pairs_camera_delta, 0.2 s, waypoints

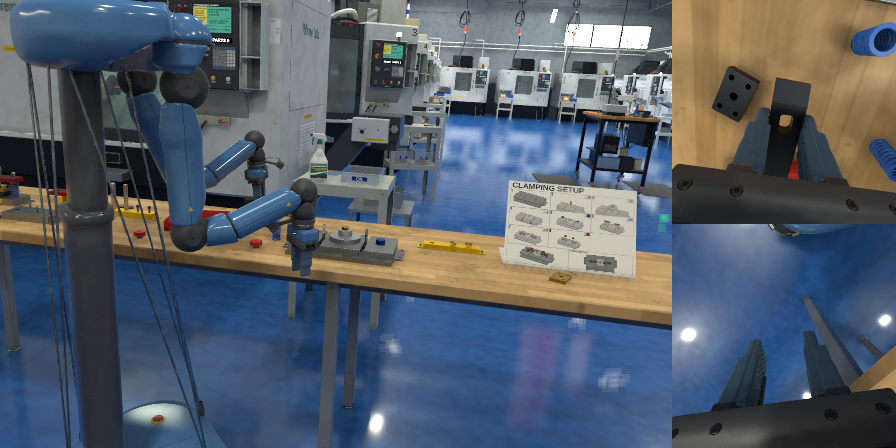R -99 127 1547, -5 96 27, -55 -25 80, 38. L -287 -94 2061, 4 93 36, -21 36 -91, 30. Base. Camera 600, 5 -96 -27

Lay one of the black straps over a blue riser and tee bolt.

R: position x=+0 y=+0 z=+0 rotation rx=+0.3 ry=-0.2 rz=-0.3 | L: position x=+80 y=+21 z=-62 rotation rx=+0.9 ry=-0.5 rz=+2.7 grip=-10 | base forward=+1 left=+0 turn_left=+0.0
